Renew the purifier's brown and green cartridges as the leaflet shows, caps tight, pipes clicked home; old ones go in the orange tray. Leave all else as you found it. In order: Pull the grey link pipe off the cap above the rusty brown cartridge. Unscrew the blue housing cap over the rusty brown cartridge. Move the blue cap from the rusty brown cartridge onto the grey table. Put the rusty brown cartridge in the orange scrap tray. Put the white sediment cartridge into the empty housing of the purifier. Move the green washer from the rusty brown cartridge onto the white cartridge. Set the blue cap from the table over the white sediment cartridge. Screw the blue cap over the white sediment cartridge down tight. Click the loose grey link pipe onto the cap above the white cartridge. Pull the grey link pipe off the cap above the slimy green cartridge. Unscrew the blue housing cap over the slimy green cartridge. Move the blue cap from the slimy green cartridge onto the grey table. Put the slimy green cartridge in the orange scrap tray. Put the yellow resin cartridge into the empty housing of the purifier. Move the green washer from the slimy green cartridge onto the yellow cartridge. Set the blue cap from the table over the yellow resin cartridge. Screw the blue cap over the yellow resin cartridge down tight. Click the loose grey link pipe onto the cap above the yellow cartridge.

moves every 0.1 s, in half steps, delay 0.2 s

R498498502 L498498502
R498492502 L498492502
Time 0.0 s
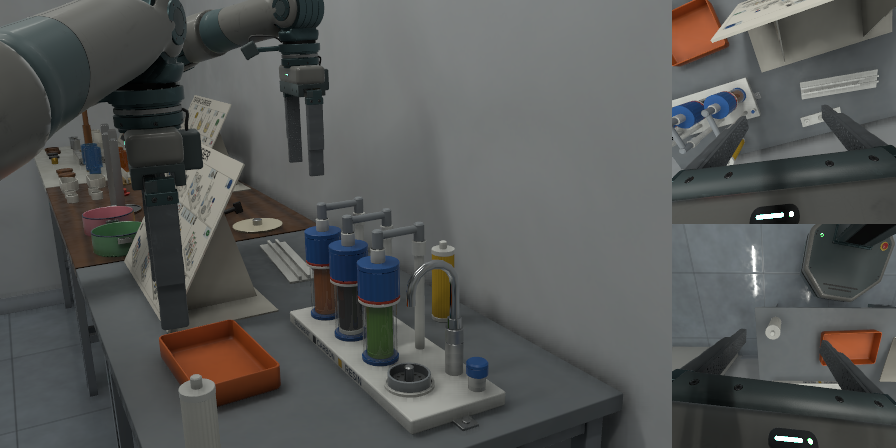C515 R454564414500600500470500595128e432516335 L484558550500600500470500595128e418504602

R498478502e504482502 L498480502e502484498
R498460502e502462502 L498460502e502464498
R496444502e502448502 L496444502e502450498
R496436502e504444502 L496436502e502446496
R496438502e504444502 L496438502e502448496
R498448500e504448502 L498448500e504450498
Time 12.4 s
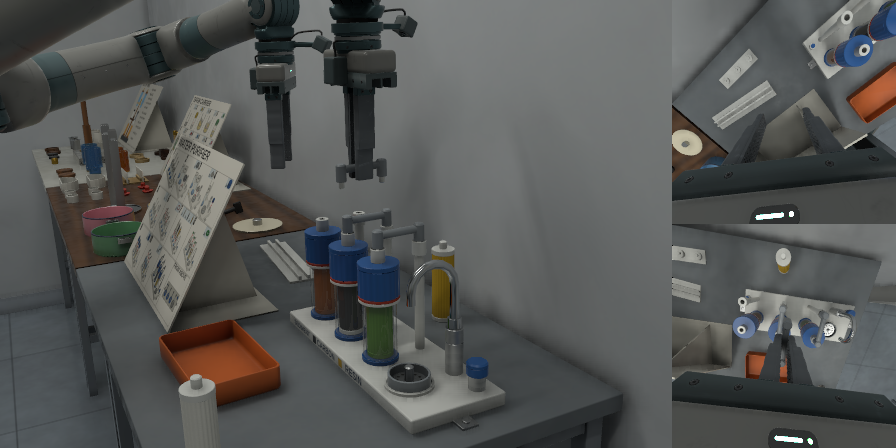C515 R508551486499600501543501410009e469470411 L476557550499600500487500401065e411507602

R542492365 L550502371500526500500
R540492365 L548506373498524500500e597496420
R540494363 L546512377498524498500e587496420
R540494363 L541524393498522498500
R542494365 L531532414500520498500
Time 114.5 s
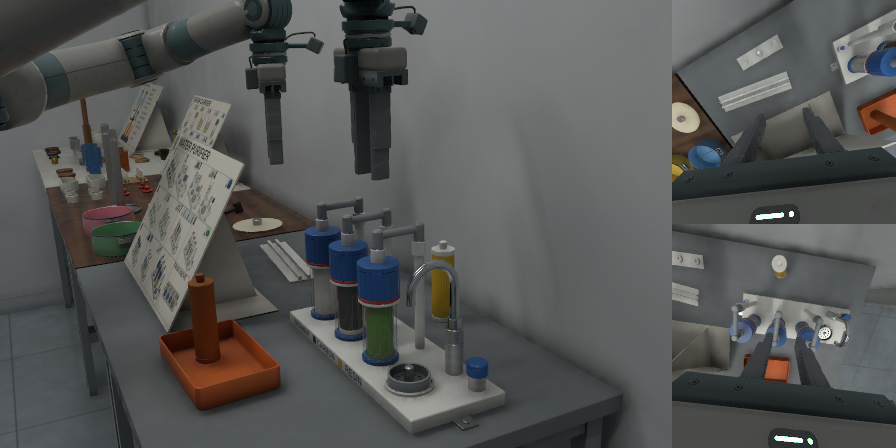C515 R513550486500600501543500410038e470471411 L470557570499600500513500401065e397509609

R517530457
R507522480
R499512492
hold
hold
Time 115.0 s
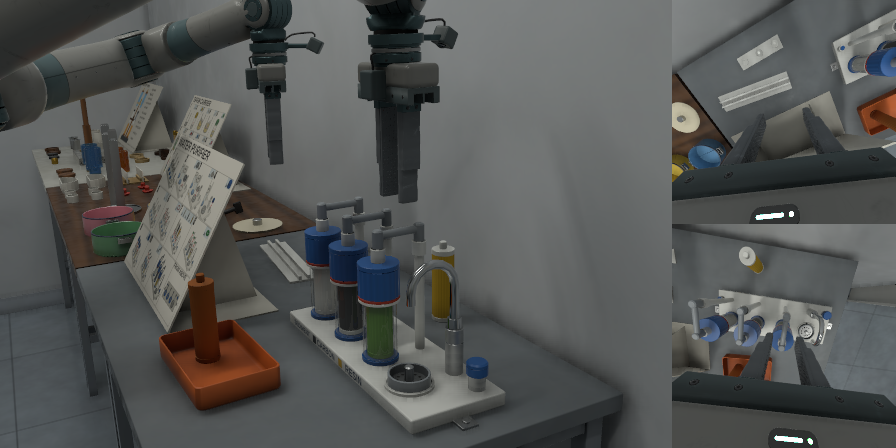C515 R518556475500600500543500410038e472474404 L470557570499600500513500401065e397510609

R498500496500500500497
R498508496
R498520496500500500494
R496538498
R496554498
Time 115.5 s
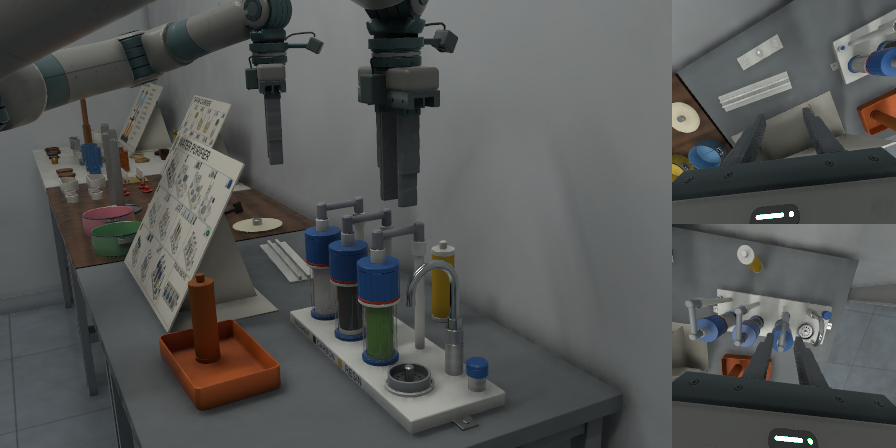C515 R518557475500600499543500410029e473474404 L469557570499600500513500401065e397510609

R496558498
R496552496502500500500
R498540498
R498530496
R498518498
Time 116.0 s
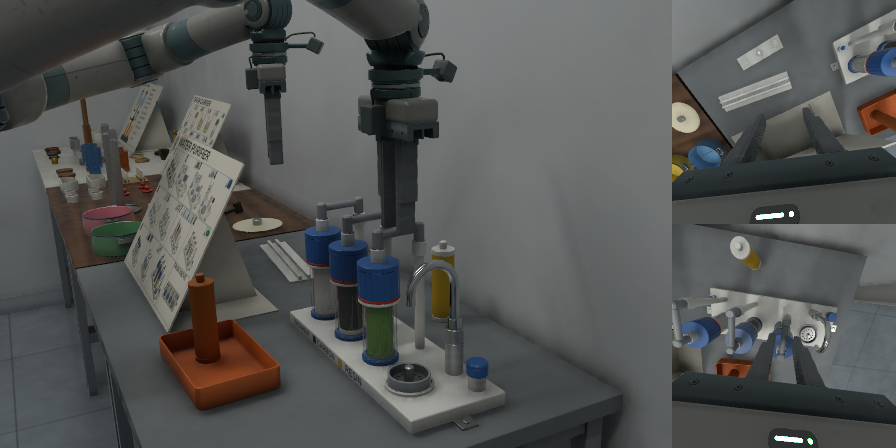C515 R518568475500600500543500410029e475479404 L470558570499600500513500401065e397510609

hold
hold
R498498498500500500470
hold
hold
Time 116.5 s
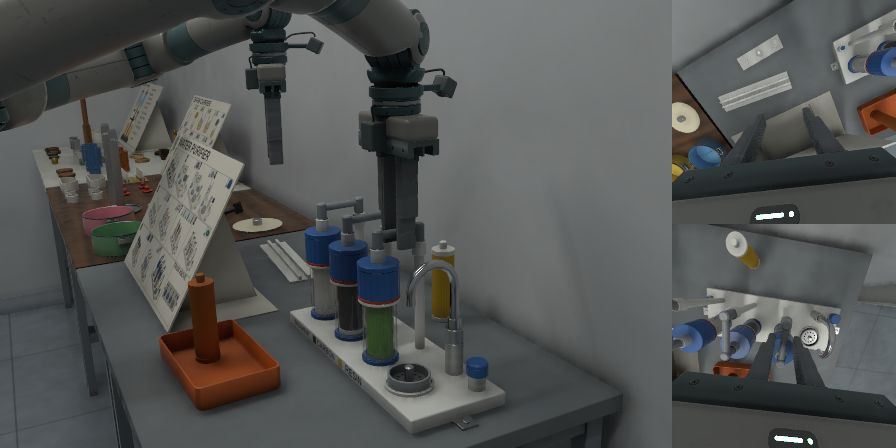C515 R518571475500600500543500410027e475481404 L469557570499600500513500401065e397510609

hold
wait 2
R498492496 L501498490
R498486496 L507498478500504500500
R498478496 L515498457500508500500
R498470496 L524496436500510500500
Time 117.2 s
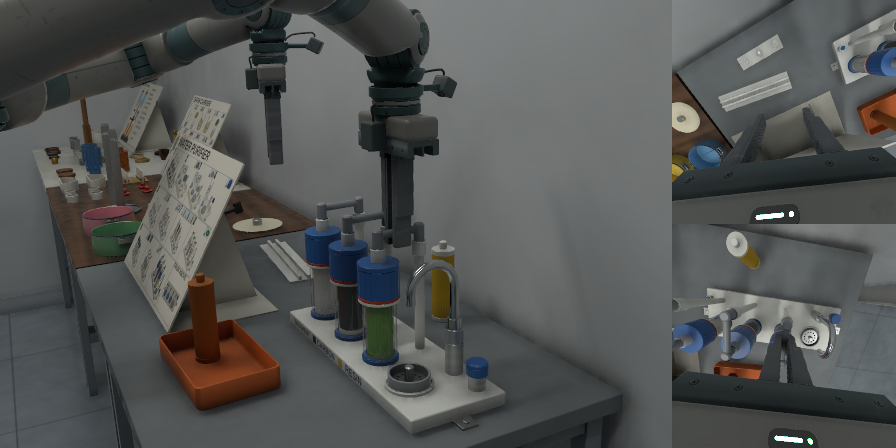C515 R518571475500600500543500410009e475481404 L470558569499600500513500401065e398509609

R498468496 L533496412500514500500
R500462498 L543498393500516500500
R500450498 L549498381500520500500e593488448
R501438492 L550498377500520500500e596486440
R510434471 L548498375500520498500e598486432
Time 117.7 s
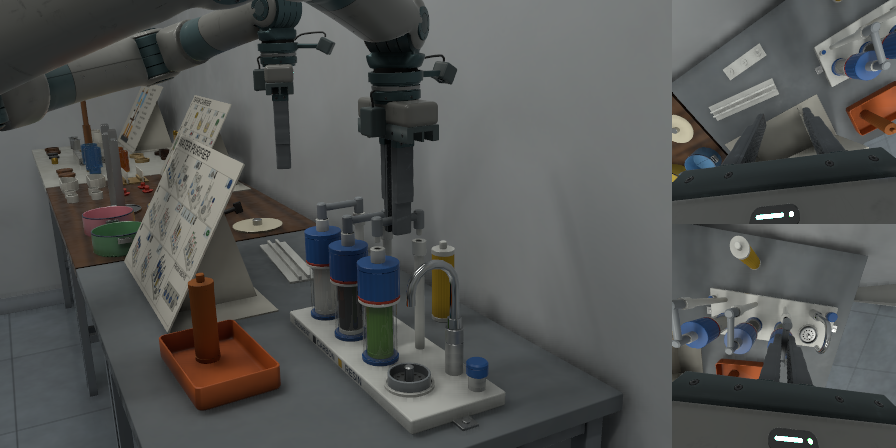C515 R518565475500600500543500410009e474477403 L476558554499600500504500400065e413508602

R521438445 L548498373500520498500e598492426
R537452416 L550498373500520498500e595492420
R547464393 L550498371500522500500
R554478378e504502430 L550498373500522500500
R556484372 L550498373500522500500
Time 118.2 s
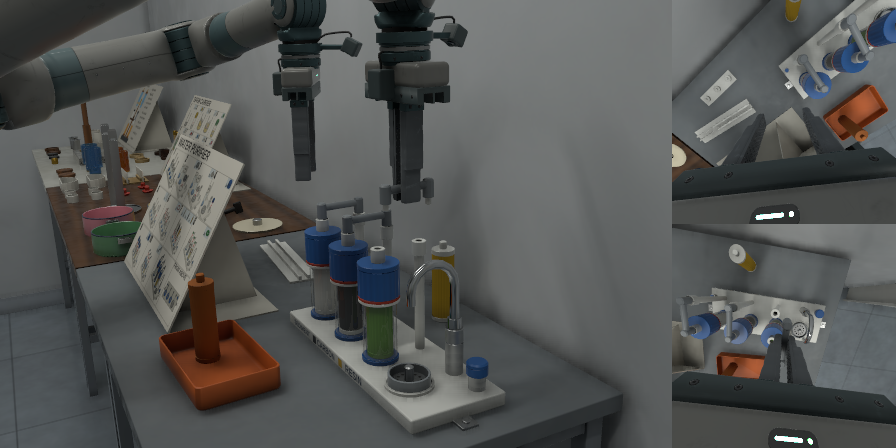C515 R523553465500600500543500410009e473473395 L487558528499600500489500401065e433505586

R558488372 L550498373500520498500
R558490374 L550498373498520498500
R556496374 L550500375498520498500
R554504376 L550502375500520498500e565496386
R547516391 L548506377500518498500e559498384
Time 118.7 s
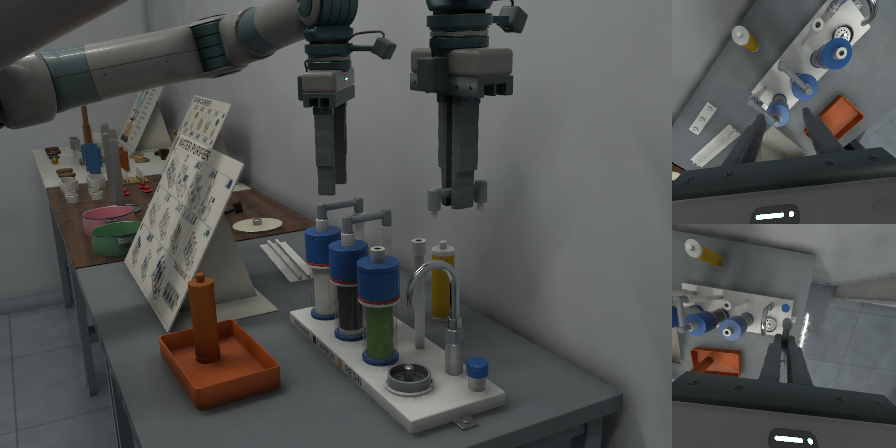C515 R535550439499600501543501410009e473475379 L499558501499600500474500404065e450504565

R537526412 L547512381500518498500e551502387
R525528444 L540522397498518498500e542514401
R512526471 L531532420498516498500e533518418
R503518490 L519534451500510498500
L508528475
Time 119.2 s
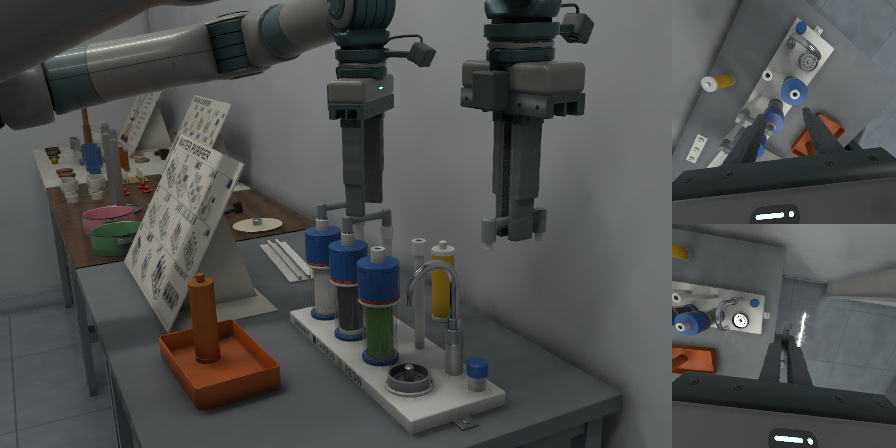C515 R544554420499600501543501410009e474480371 L509560476499600500461500408065e460505543

L501516492
hold
L498502500
hold
hold
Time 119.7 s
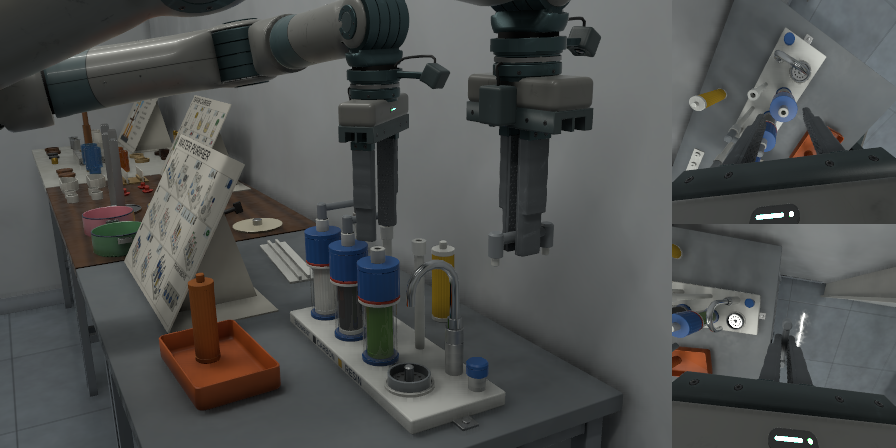C515 R544556419500600500543500410009e474481371 L511565471500600501458500409065e461507540

hold
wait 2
R496496504 L496498504
R496496506 L496498506
hold
hold
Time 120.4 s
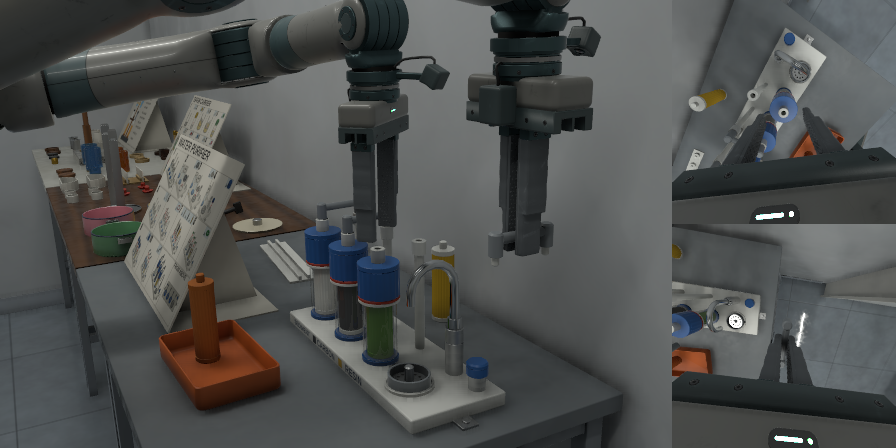C515 R544556419500600500543500410009e474480371 L511565472500600501458500409065e461507540

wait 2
L498506500
L498514500
L498530500
L498544500498500500500
L496554500
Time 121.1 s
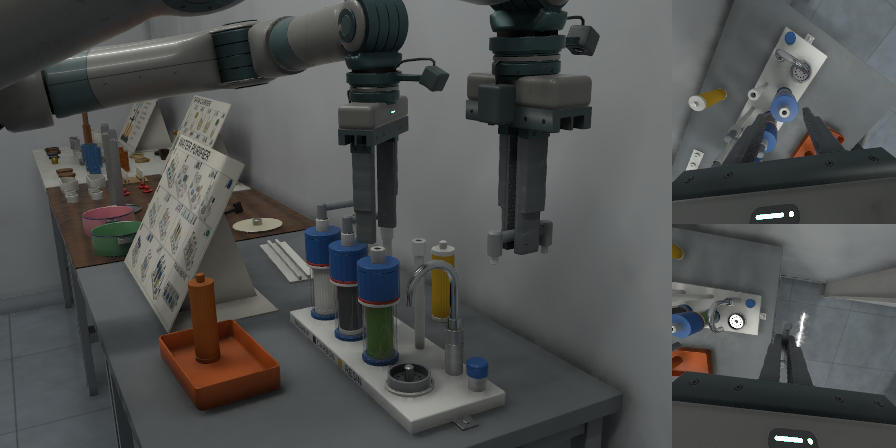C515 R544556420500600500543500410009e474480371 L511567472500600501458500409065e461509540

L496558500
R496498500 L496558500
L498554500
L498542500
L498530502
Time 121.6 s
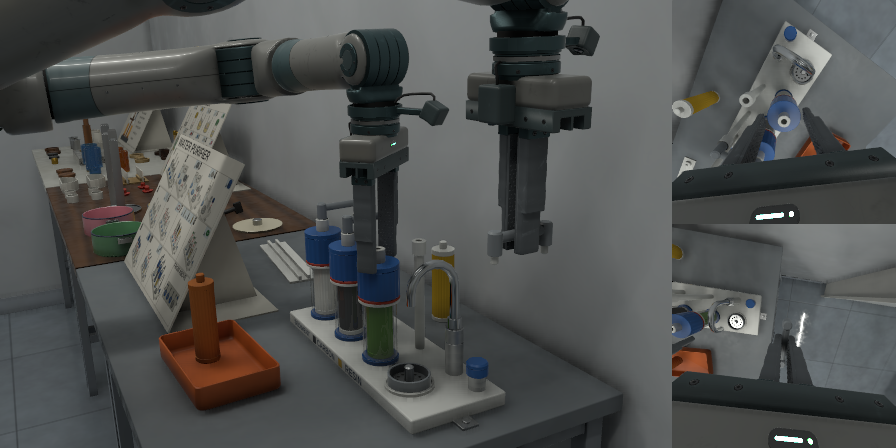C515 R544556420500600500543500410009e474480371 L511579472499600500458500409065e462516541

L498516502
hold
L498500500
hold
hold
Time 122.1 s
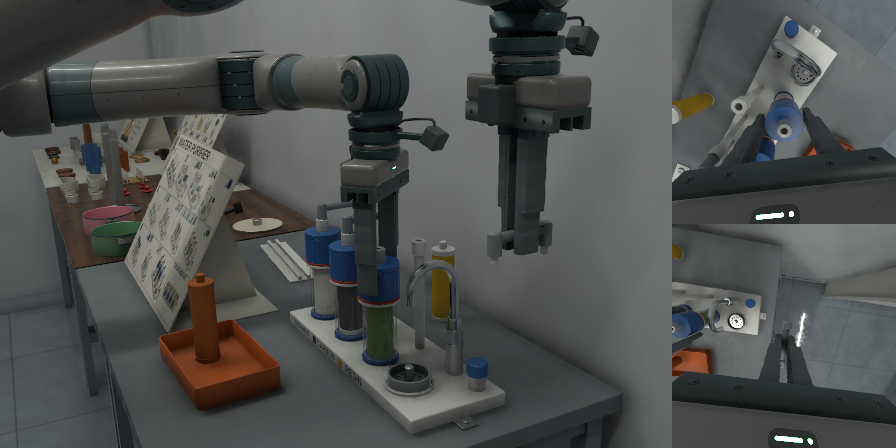C515 R544556420500600500543500410009e474480371 L511584472499600500458500409065e461519541

hold
L498498500500500498460
L498498500500500498460
L498498502500500500460
L498498500500500500490
L498498500500494500490
L498498500500458500490e502498496
L498498500500416500500
L498498500500382500500
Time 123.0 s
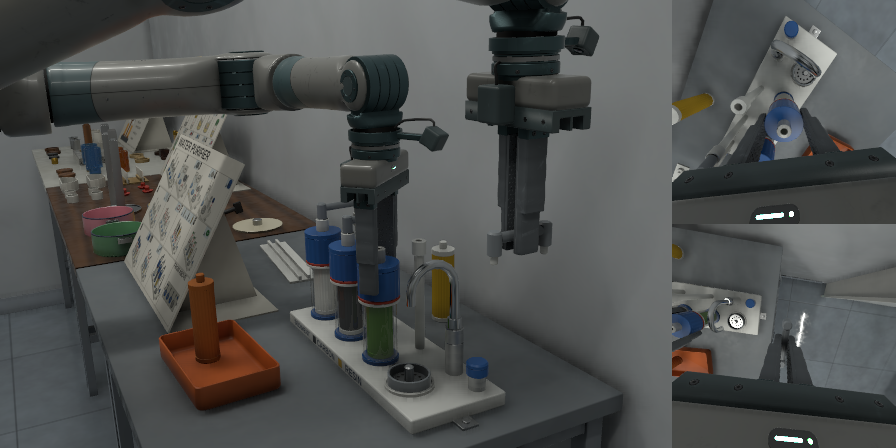C515 R544556420500600500543500410009e474480371 L511584472500600500459500409057e461519541

L498498502500372500500e502500498
L498498502500368500500
L498498502500366500500
Re502508508 L498498502500366500500e502498496
L498498502500366500500
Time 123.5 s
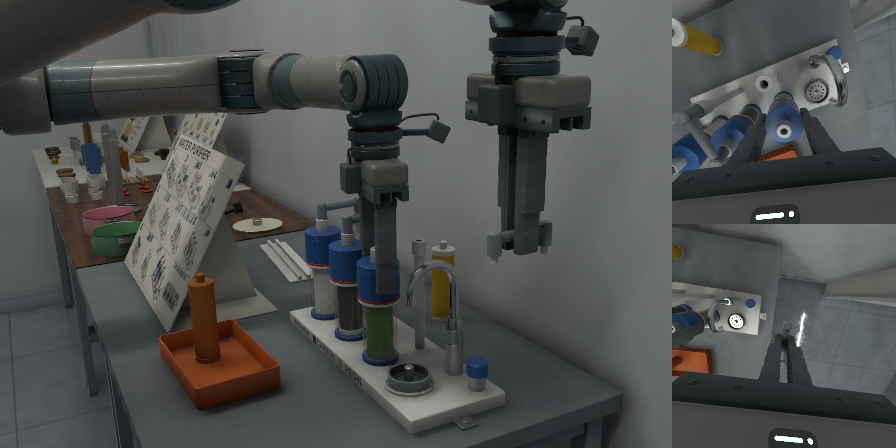C515 R544556420500600500543500410009e474480371 L511584472500600500541500409057e461518542

L498498502500366500500
L498498502500366500500
L498498502500368500500e502502494
L496498502500368500500
L496498502500366500500
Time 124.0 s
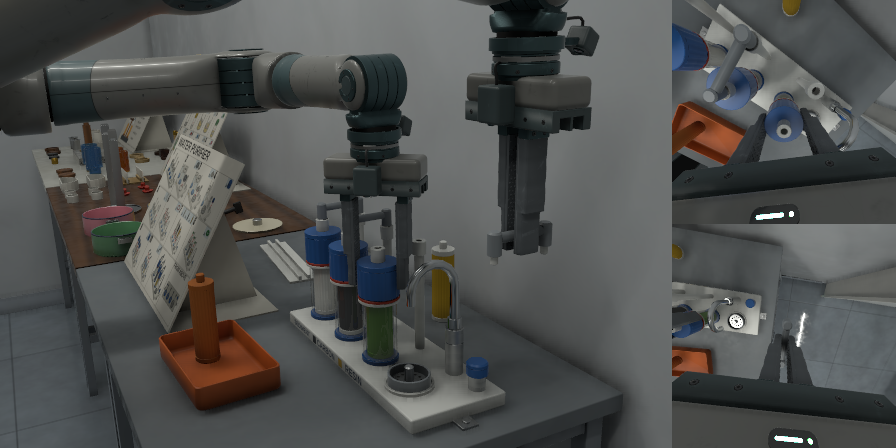C515 R544556420500600500543500410009e474480371 L511584472501600500599499483057e461518542

Re505508510 L496498502500366502500e502500494
L496498502500366502500
L496498502500366502500
L496498502500366502500
L496498502500368502500e502502494
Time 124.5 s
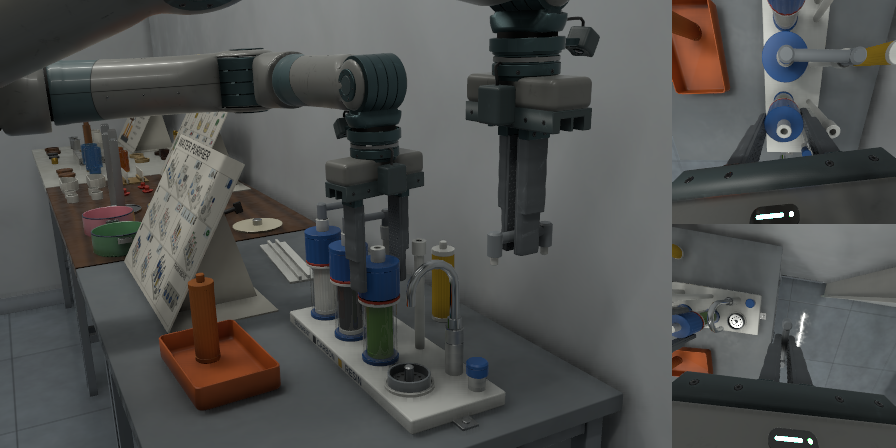C515 R544556420500600500543500410009e474480371 L511584472501600500569499572057e461518541

L496498500500368500500
L496498500500366500500
Re502508508 L496498500500366500500e502500496
L496498500500366500500
L496498500500368500500
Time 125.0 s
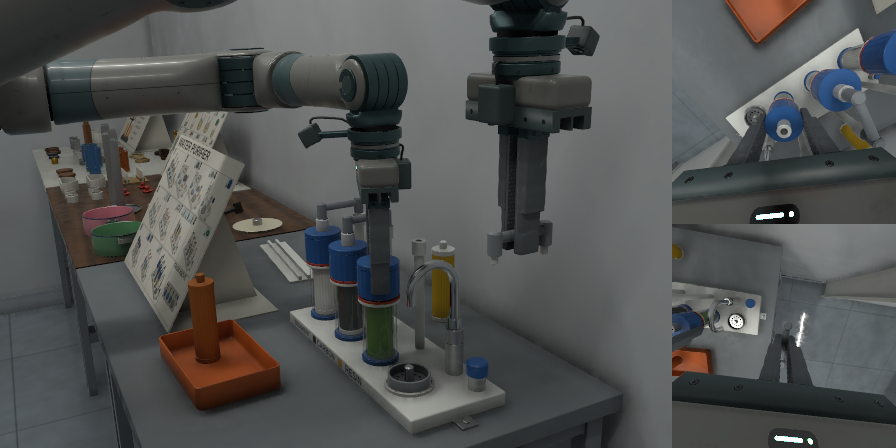C515 R544556420500600500543500410009e474480371 L511584472500600501479499598057e462518541

L496498500500366500500e500502498
L496498500500366500500
L496498500500374500510
L496498500500410500508
hold
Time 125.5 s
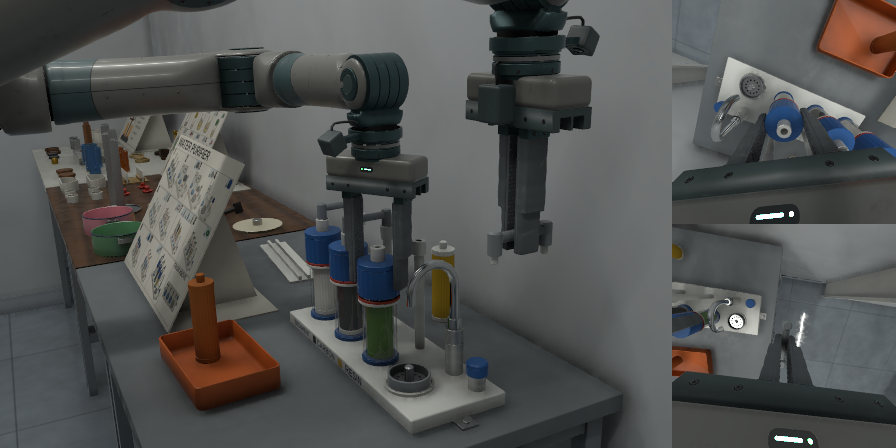C515 R544556420500600500543500410009e474480371 L511583472500600501407500538057e462518541

hold
L500496502500502500500
Re502508508 L498498502498542500500e500496498
L498498500498584500500
L498498500500616498500
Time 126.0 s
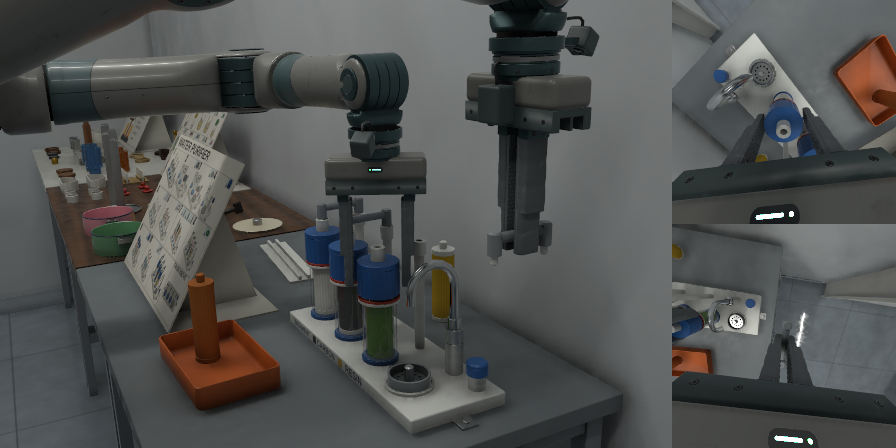C515 R544556420500600500543500410009e474480371 L511583472499600500401499511065e462518541

L498496500500628498500
L498498502500632500500e502500494
L498498502500634500500
L498498502500634500500
L498496500500634500500
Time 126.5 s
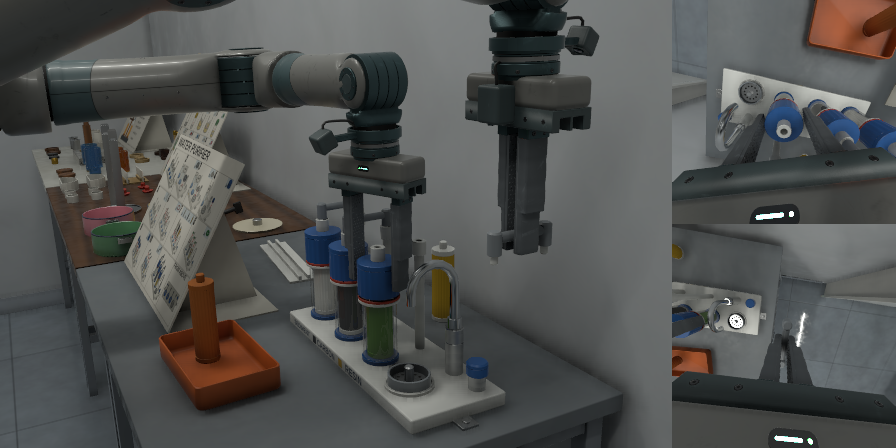C515 R544556420500600500543500410009e474480371 L511583472500600500442500581065e461517541

L498498500500632500500e500502498
L498498500500632500500
L498498500500632500500
L496500500500634500500
L496500500500634500500e500504498
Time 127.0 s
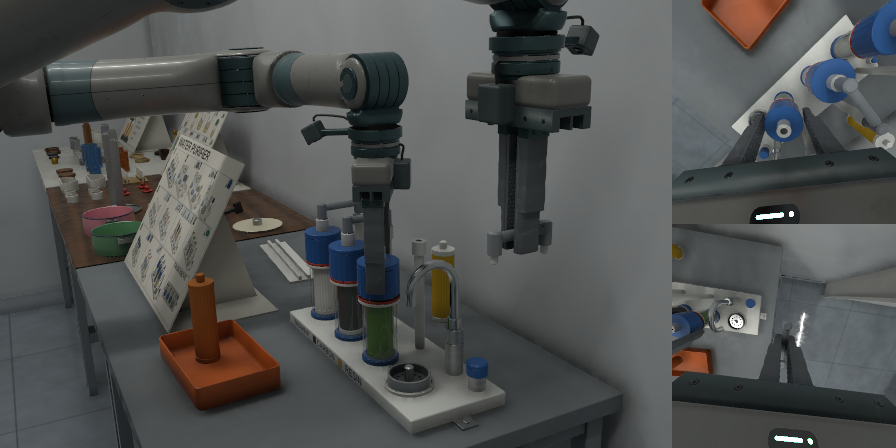C515 R544556420500600500543500410009e474480371 L511583472500600500535500594065e462518541

L498498502500634500500
L498498502500632498500
Re502508508 L498498500500632498500e500500498
L498498500500634500500
L498496500500634500500
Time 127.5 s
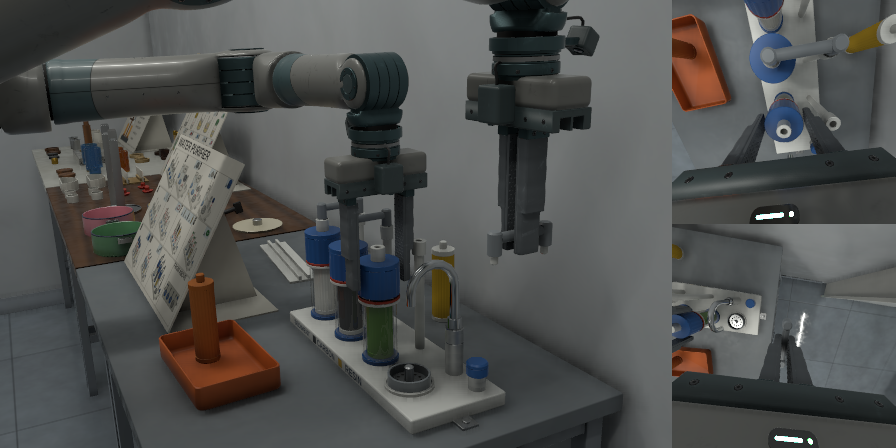C515 R544556420500600500543500410009e474479371 L511583472500600500597500524065e461518542

L498498500500634500500
Re504510508 L498498500500632500500e500502498
L498498502500632500500
L498498502500632500500
L496498500498634500500e502502496
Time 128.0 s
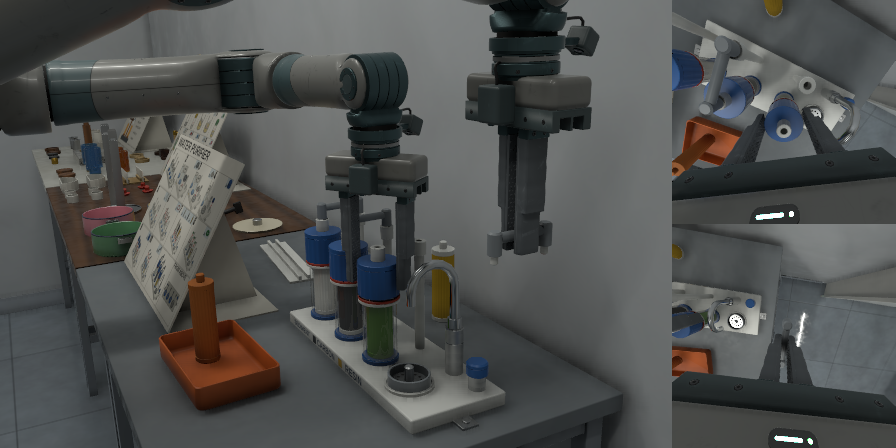C515 R544556420500600500543500410009e474480371 L511583472500600500574500433065e462518541

L496498500498634500500
L498498500498634500500
L498498502500626498500
L498498502500590498500
hold
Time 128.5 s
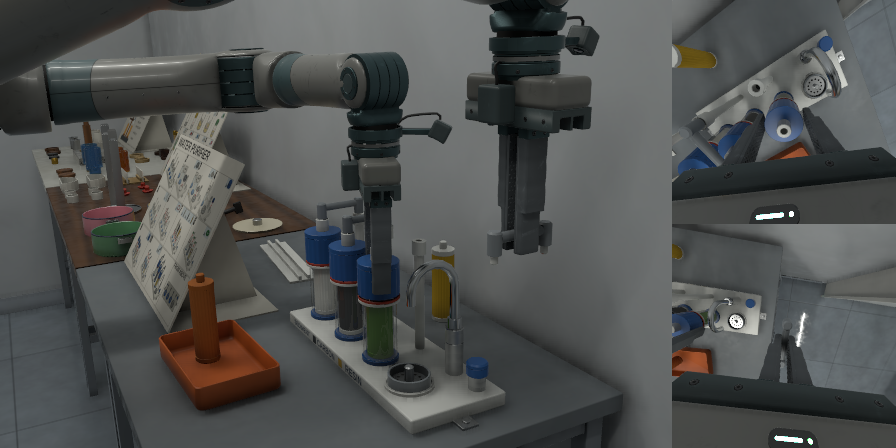C515 R544556420500600500543500410009e474480371 L511583472499600500486500401065e462518541

L498498500500518500500
hold
hold
hold
L498498500500498500460
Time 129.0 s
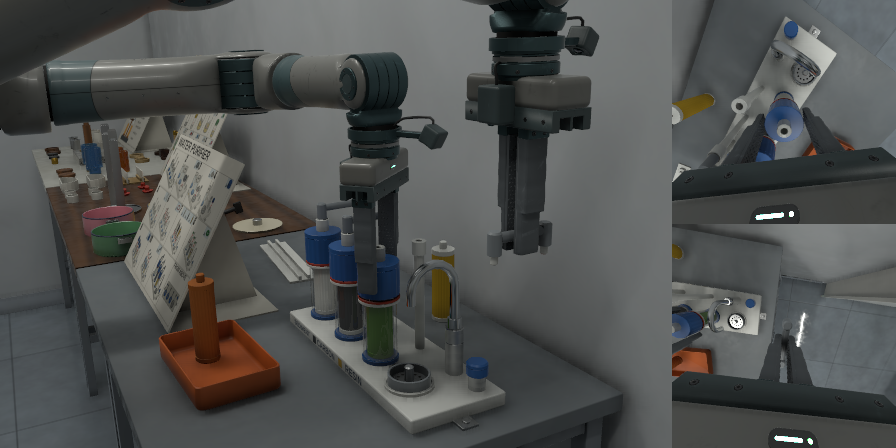C515 R544556420500600500543500410009e474480371 L511583472500600500457500410065e462519541

L498498502500500500460
L496498500500500500460
L496498500500500500490
Re502508508 L498498500500476500490e500496498
L498498500500434500490
L498498500500398500500
